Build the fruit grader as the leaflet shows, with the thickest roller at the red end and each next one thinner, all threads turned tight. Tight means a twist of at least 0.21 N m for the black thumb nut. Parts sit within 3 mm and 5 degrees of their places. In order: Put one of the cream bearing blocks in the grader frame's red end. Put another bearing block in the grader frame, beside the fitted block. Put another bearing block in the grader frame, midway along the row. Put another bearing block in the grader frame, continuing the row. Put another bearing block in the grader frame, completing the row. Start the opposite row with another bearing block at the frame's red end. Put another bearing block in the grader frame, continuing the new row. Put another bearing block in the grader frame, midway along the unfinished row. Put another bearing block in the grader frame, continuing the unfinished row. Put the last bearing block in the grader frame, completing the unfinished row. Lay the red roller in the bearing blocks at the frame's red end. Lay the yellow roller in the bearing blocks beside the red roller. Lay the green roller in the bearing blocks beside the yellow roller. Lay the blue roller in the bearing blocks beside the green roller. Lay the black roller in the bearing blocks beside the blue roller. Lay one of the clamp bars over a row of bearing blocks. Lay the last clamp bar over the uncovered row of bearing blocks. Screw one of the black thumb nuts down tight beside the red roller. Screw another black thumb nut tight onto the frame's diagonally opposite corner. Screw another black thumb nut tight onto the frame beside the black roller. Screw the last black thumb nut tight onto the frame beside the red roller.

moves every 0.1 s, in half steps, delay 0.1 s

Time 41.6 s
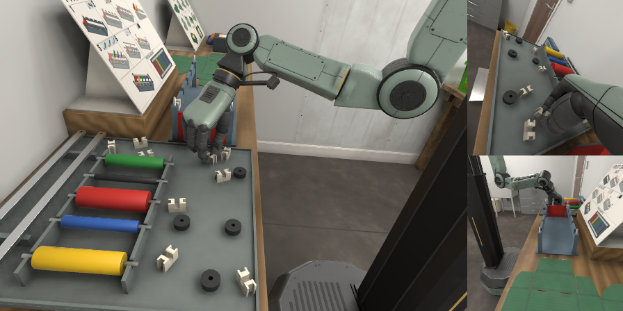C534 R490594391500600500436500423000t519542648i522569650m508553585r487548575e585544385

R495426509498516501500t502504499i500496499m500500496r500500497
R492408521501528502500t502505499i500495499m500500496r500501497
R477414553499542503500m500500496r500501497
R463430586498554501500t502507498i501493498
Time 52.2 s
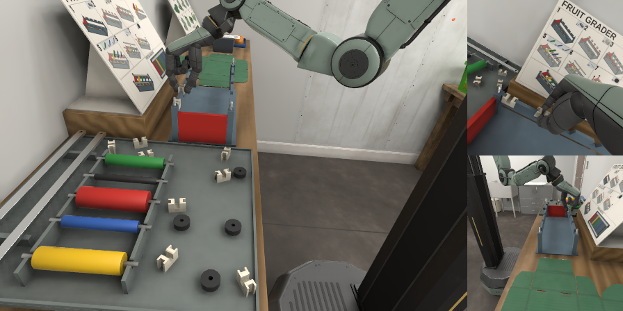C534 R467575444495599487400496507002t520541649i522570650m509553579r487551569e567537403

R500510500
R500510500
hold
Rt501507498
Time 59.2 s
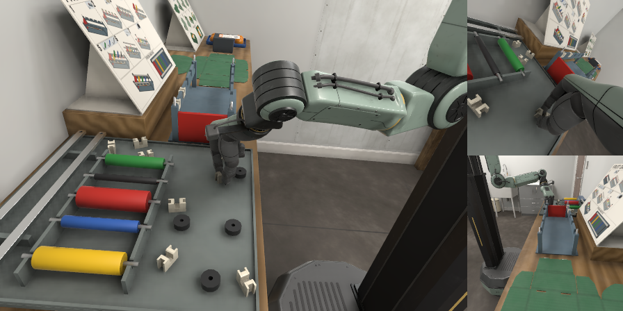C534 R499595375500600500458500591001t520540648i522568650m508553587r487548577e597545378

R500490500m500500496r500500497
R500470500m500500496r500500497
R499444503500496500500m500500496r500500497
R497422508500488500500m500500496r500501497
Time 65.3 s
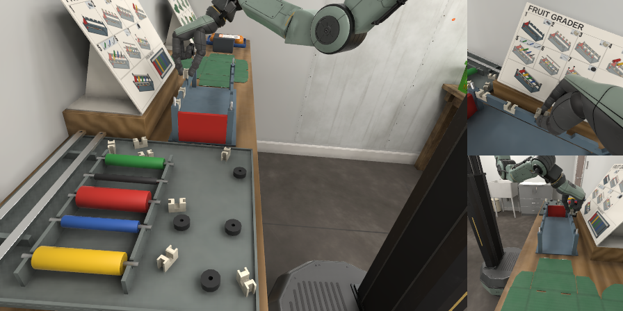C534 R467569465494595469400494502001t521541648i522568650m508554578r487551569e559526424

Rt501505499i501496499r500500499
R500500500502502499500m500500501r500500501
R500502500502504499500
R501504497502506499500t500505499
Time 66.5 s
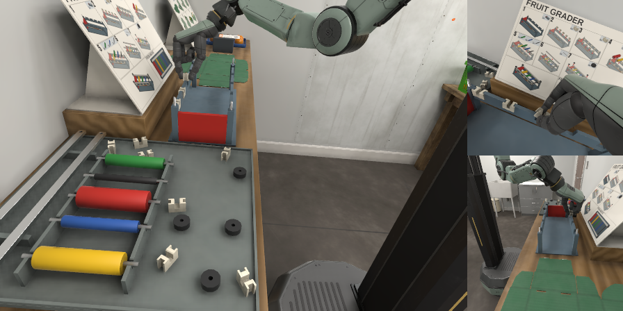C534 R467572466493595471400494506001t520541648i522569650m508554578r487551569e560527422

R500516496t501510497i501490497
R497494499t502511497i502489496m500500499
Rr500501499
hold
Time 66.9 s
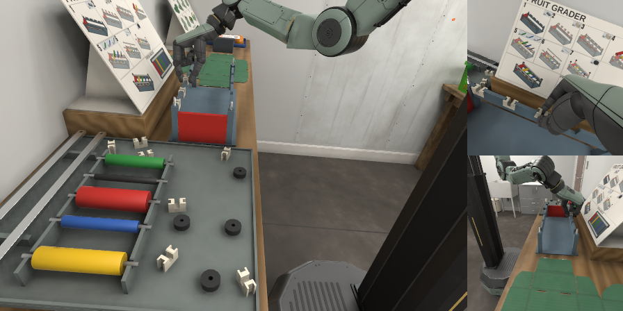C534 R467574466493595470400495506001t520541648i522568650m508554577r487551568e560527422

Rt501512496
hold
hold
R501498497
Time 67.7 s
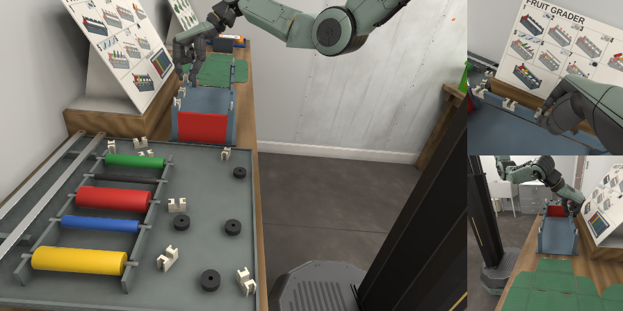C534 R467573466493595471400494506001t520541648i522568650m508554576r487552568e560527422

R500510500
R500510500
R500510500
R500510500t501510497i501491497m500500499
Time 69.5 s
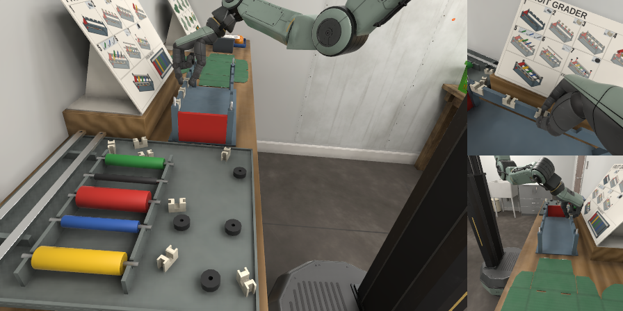C534 R467577466493595471400494506004t521539648i522570650m508554578r487551568e560527422

Rt499495500i499507500m500499504r500499506
Rt499499500m500497506r500499507
R500490500t499502500m500498505r500499506
R499470498i500499500m500498505r500499505
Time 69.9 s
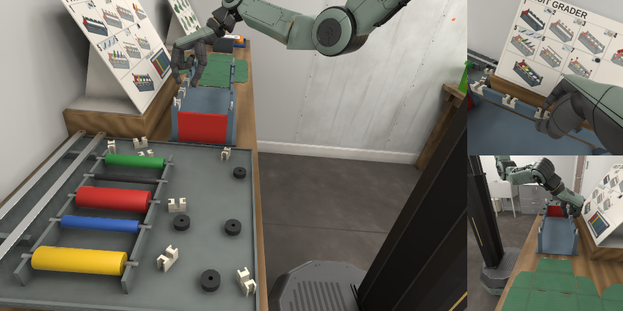C534 R467577466493595470400494506013t520533648i521578650m508552582r487550574e560527422

R504456489502500499500m500500503
R516454467506502498500
R526456445505504496500m499501502
R534470427507506495500
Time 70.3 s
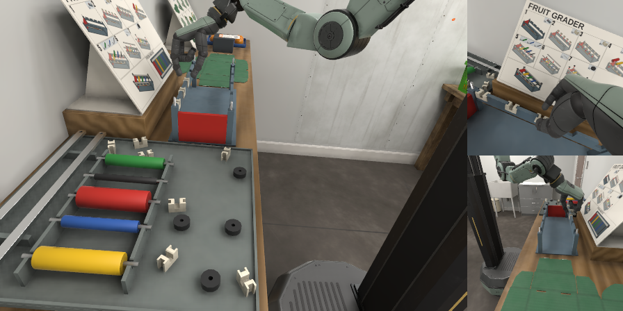C534 R469569463493596473400495506010t520535648i521578650m509550587r487549579e561529419

R541488413508506492500m500501502
R544500400509506492500m500501501
R547502392512510488500m500502501
R551504386514510487500m500501501
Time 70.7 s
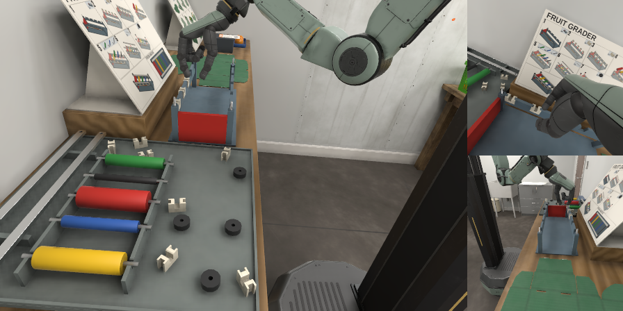C534 R477565445496598479401499511010t520535648i521578650m508551589r487549579e571538404

R555504380514510487500
R556504378512510488500
R552506384510510489500
R549510392510508489500
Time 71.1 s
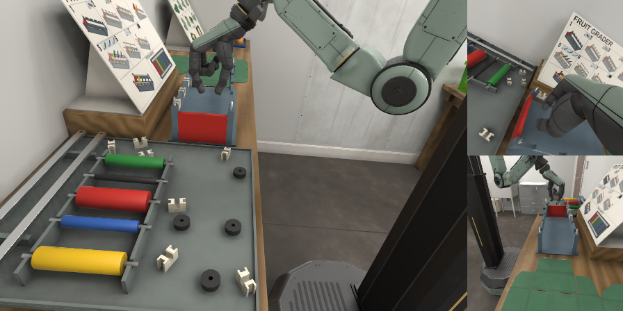C534 R489565419503600491402505520011t520535648i521578650m508552590r487549579e586544386

R543528407508506492500
R535546426504504494500
R522554456
R508554483
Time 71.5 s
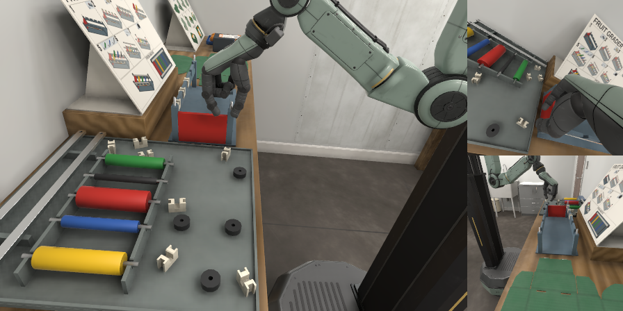C534 R499571399509600498404509527011t520535648i521577650m508552590r487549579e601545379

R501534497
R498512501500500500500
hold
hold
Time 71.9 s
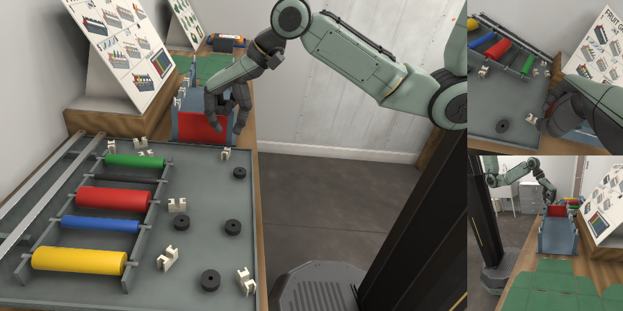C534 R500578397510599497404510526011t520535648i521577650m508552590r487549579e605545378

R500514500
R500530500
R500538500
R500540500
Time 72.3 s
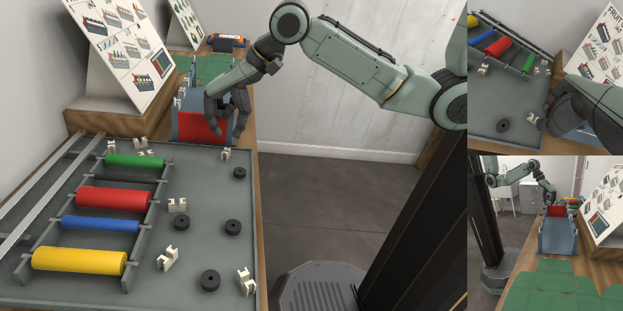C534 R500582397510599497404510526011t520535648i521577650m508552590r487549579e606545378

R500542500
R500540500
R500536500
R501530502
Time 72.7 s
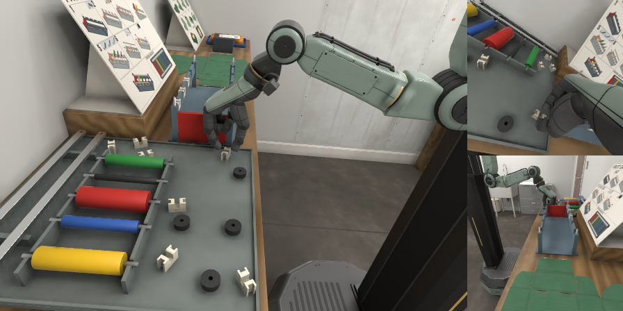C534 R500591397510599497404510526011t520535648i521577650m508552590r487549579e607545377

R501516502
R502504499
hold
hold
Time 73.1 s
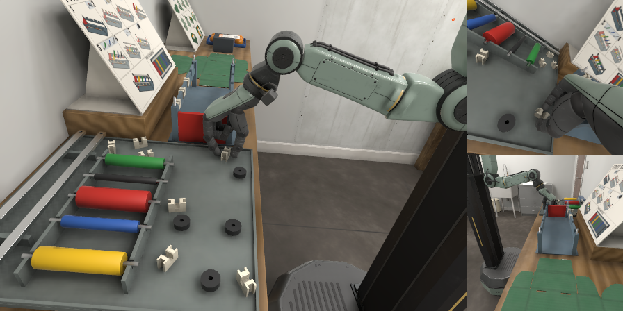C534 R500595397510600497404510526011t520535648i521577650m508552590r487549579e608545377

Ri500498500
Rt500504500i501495500
hold
Rt500504500i501494500
Rt500503500i500495500
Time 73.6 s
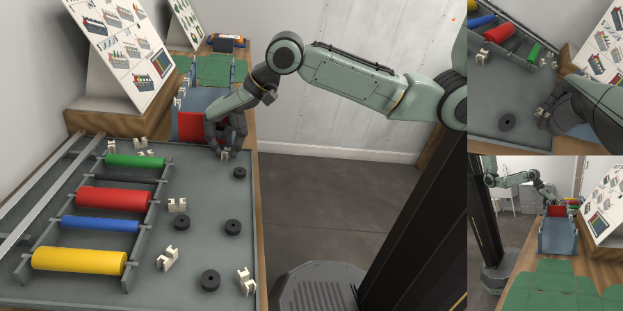C534 R500595397509600498404510526005t520538648i521573650m508552590r487549579e608545377

Rt500503500i500495500
Rt499503500
Rt500503499i501495498m500500499
Rt501508498i502491497m500500497r500500497
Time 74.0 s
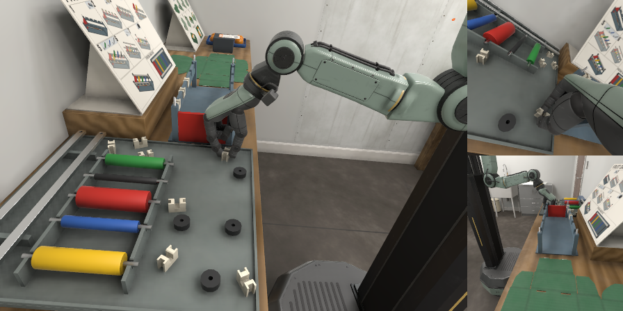C534 R500595397509600498404510526002t519540649i521570651m508552590r487549579e608545377

Rt501512496i502487495m500499496
R500498500i502488496m500500496r500500496
R500482500t502512496i502488496m500500496r500500497
R500460500500498500500t502511497i502488496m500500496r500500497
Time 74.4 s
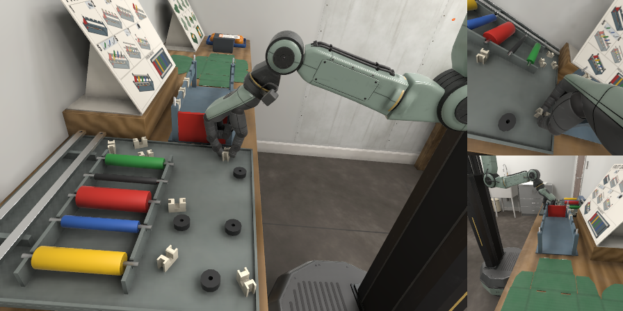C534 R500594397510599497404510526000t519542648i522568650m508552585r487549575e608545377

R498432501t501507498i501491497m500500496r500500497
R498412501501498502500t501505499i501493498m500500496r500501497
R495396509501496502500t501507498i501492497m500500496r500501497
R491392524501496502500t502509498i502490497m500500496r500501497
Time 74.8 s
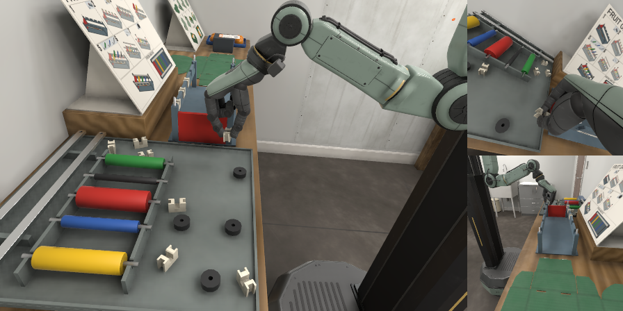C534 R500578397508600498404509525000t519541648i522569650m508552580r487549571e606545378

R479416557499494503500t502510497i502489496m500501497r500501497
R466448589498494501500t502512497i502488496
R459476607501494502500m500501499r500501498
R458496614502494504500m500501499
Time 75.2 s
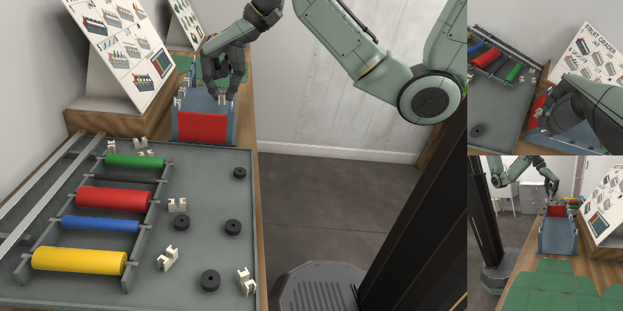C534 R495562412506600498402506521000t520541648i522568650m508553577r487551568e593545381

R460504613502494504500
R460504613502494504500
R460506613502494506500
R460506613502494506500
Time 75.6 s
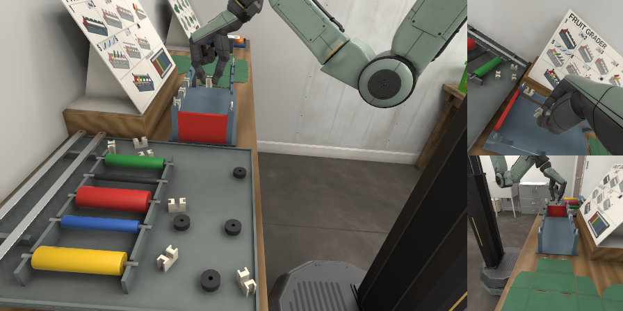C534 R486563437504600498401504516000t520542648i522568650m508554576r487551567e579542392

R458506614504494505500
R458506614504494505500
R459504612502496504500
R460504609502496504500
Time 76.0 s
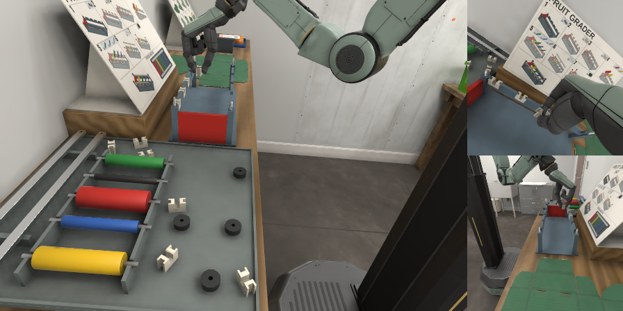C534 R476565462501600499401501511000t520542648i522568650m508554576r487551567e568536407

R463508597502496506500
R470512581
R477518558
R485522535
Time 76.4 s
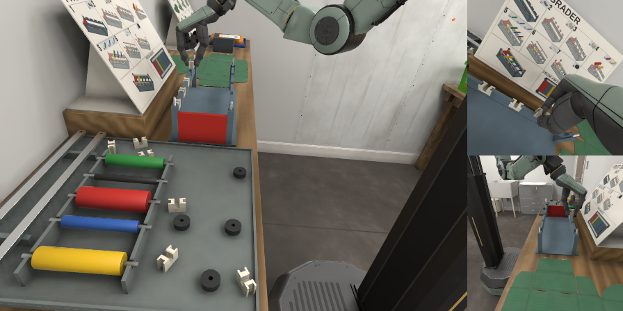C534 R469567483499600499400500508000t520542648i522568650m508554576r487551567e558526423

R493516514
R499506503503500501500
Rt502509497i501490497
Rt502505498i501494498
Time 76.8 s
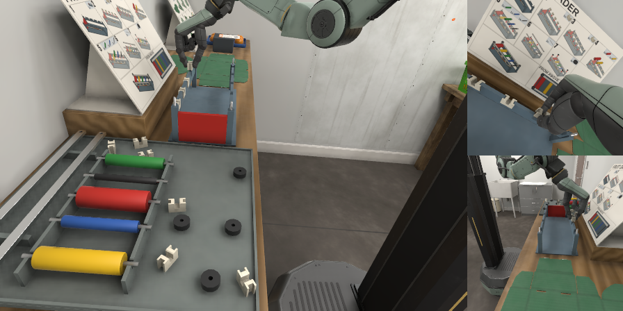C534 R468569486499600500400499508001t520542648i522568650m508554576r487551567e557524426

Rt502504499i501495499m500500501r500500501
R497502499m500499502r500500502
R496504500497500499500
R498506501t501505499
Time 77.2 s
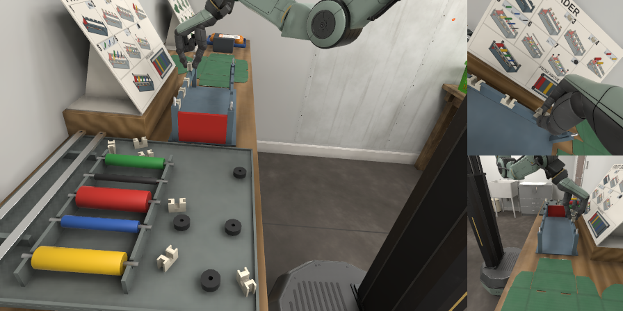C534 R468570486499600500400499508001t520541648i522569651m508553577r487551568e557524426

R500508500
R500508500
R500510500
R500510500
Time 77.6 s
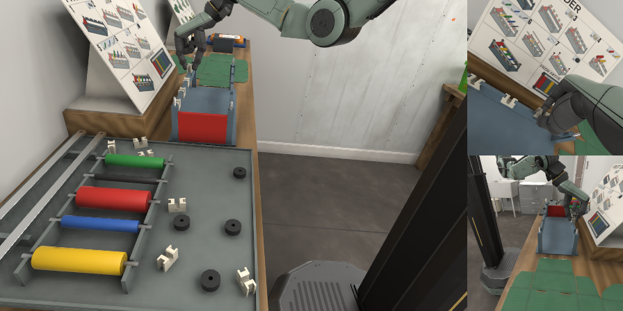C534 R467571486499600499400499508001t520541648i522569651m508553578r487551569e556523426

R500510500
R500510500
R500510500
R499510498
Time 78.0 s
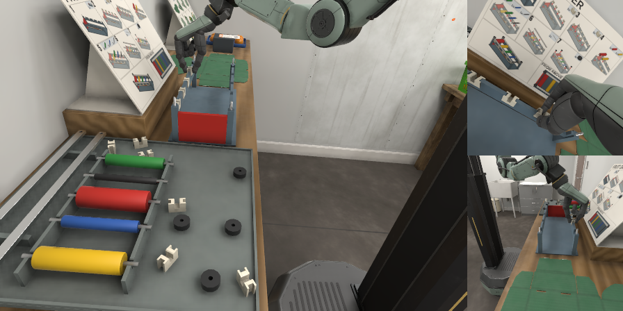C534 R467574486499600499400500508001t520541648i522569651m508553578r487551569e556523426

R499512498
R500512500
R500510500
hold
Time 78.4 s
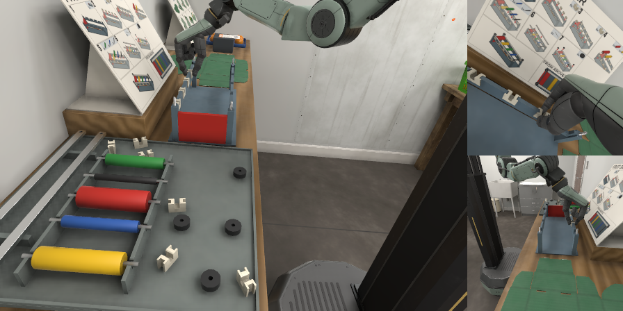C534 R467576486499600499400499508001t520541648i522568650m508553578r487551569e556523426

Rt501507498i500494498
Rt501508498i501493498
Rt501509497i501492497m500501499r500500499
R500500500t502511497i502491497
hold
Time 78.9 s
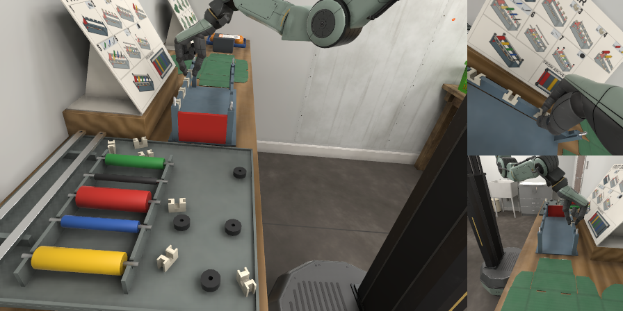C534 R467576486499600499400499508001t520541648i522568650m508553577r487551569e556523426

Rm500500499
Rt501510497r500501499
Rt501508497i501492497
Rt500503499i500497499r499500500
Rt500499500i500501500m500500501r500499501
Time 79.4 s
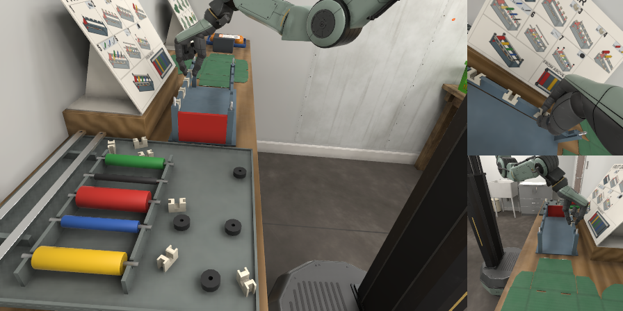C534 R467576486499600499400499508001t520541648i522568650m508554576r487552567e556523426

hold
Ri500501500
Rt500499500i500501500
Rt501498500i500502500
Rt500494500i499508500m500500502r500499502
Rt500494500i499507500r500498506
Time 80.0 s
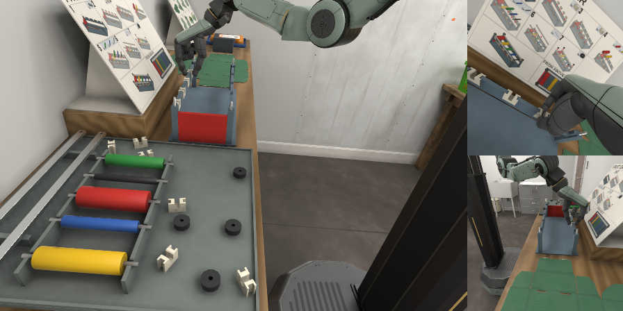C534 R467576486499600499400499508005t520538648i522571650m508554577r487551568e556523426

Rt499497500m500497506r500499506
Rt499500500i499501500m500499505r500499507
R500484500r500499505
R501464497m500500503r500499504
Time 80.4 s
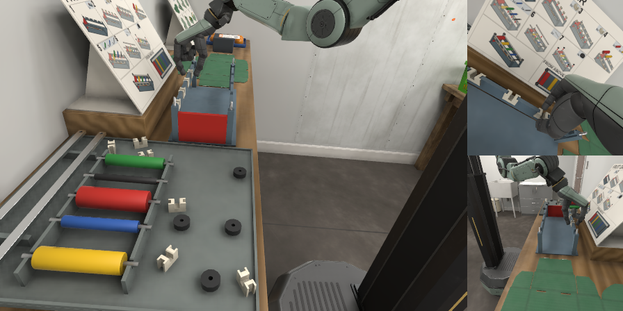C534 R467576486499600499400500508012t519534648i521577650m508552583r487549576e556523426

R512456477m500500503
R526456449499502498500
R536468428499504498500m499500503r500500501
R542486412499506498500
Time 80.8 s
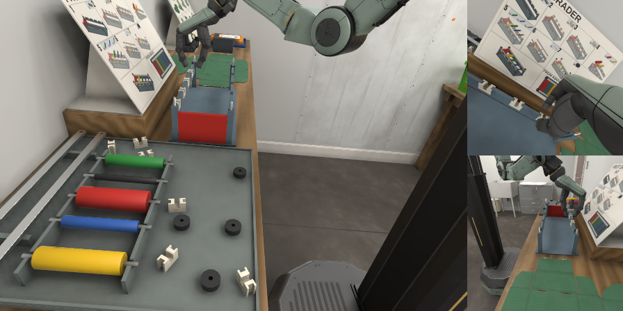C534 R471566479499600499400499509011t519534648i521577650m508552586r487548579e559527422

R548504399499506498500m500500503
R547510386499508498500
R543512379497508499500
R532514373497510499500
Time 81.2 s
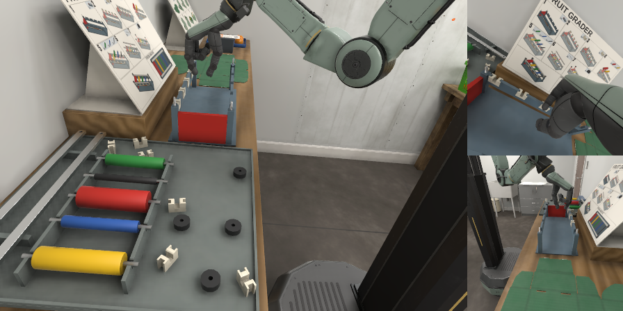C534 R481567456499600500401499515011t519534648i521577650m508552589r487548580e571538405

R516514371499510498500
R504514369499510498500
R498514370497510499500
R498514374498510501500
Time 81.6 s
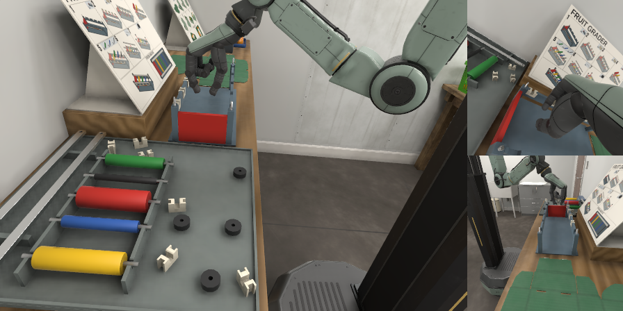C534 R484569427500600500403500523011t519534648i521577650m508552589r487548580e584544388

R498512381500510500500
R497510383499510498500
R496512386497510499500
R495512387498508501500
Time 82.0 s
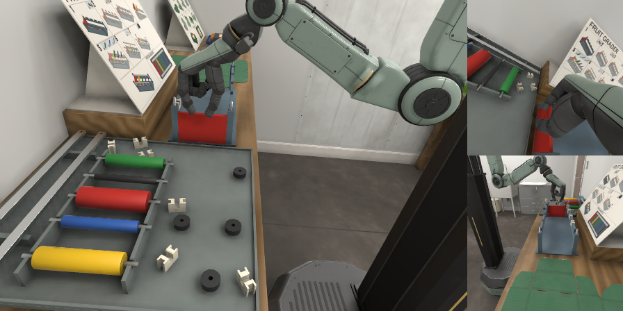C534 R484572401500600500405500531011t519534648i521577650m508552589r487548580e592545381

R495510389498508501500
R497510388498510501500
R496510386498508501500
R497512382497508499500
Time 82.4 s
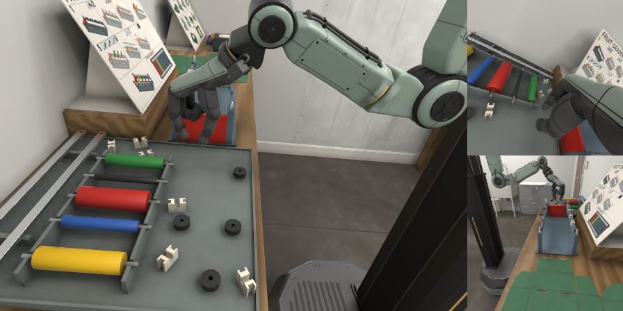C534 R483574375499600500408499539011t519534648i521577650m508552589r487548580e594545379

R497512377499508498500
R495512372499508498500
R496512371497508499500
R496514375497506499500
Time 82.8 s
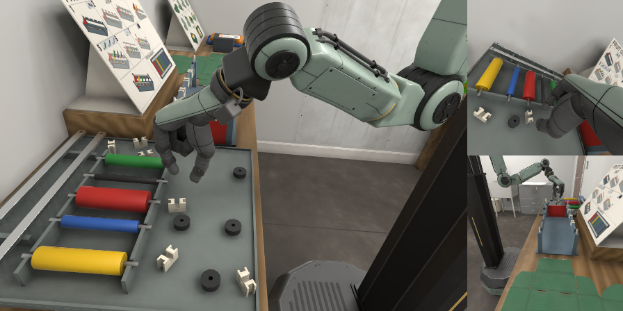C534 R482577348500600501411500545011t519534648i521577650m508552589r487548580e587544374

R497518388498506501500
R497522408
R498532440
R498536470499500498500
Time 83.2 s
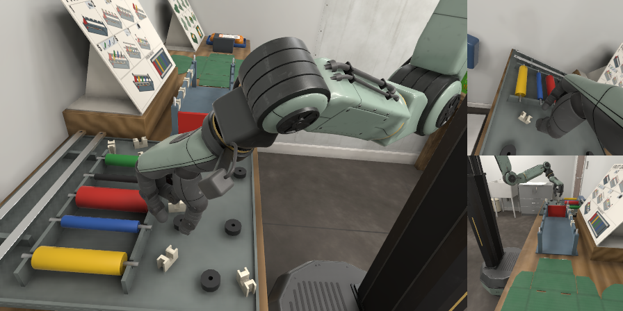C534 R481581325499600501412499548011t519534648i521577650m508552589r487548580e579542365

R500522489
hold
hold
R501500502
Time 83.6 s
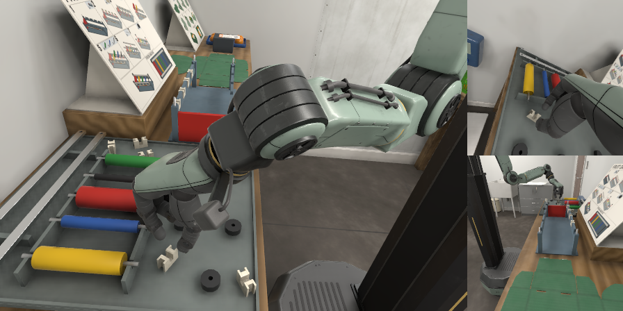C534 R481585322500600501412500548011t519534648i521577650m508552589r487548580e577542363

R500504500
R497522497
R494538496
R492542497
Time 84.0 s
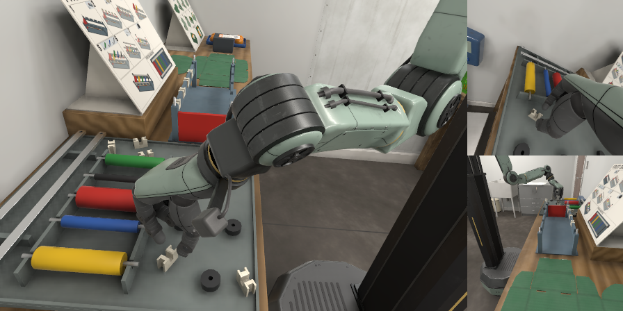C534 R481589322500600500412500548011t519534648i521577650m508552589r487548580e577542363

R494536496
R497520497
hold
hold
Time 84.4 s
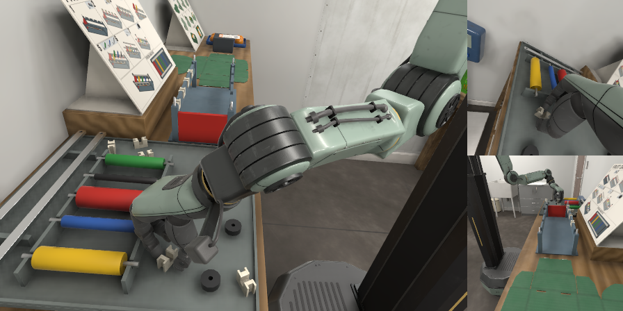C534 R479595321500600500412500548011t519534648i521577650m508552589r487548580e577541362

hold
Rt500501500i500497500
Rt500504500i500494500
hold
Rt500504501i501494500
Rt500503500i501494500
